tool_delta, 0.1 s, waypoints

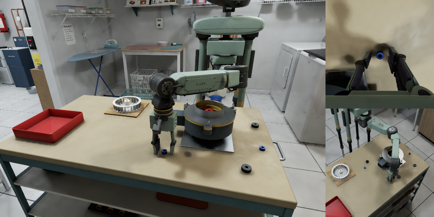R -6 437 587, 0 100 0, -96 0 29, 45. Base. Camera 456, -1 42 91, 100 3 0

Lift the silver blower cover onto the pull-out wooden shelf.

R500500490500500500540 B501501500
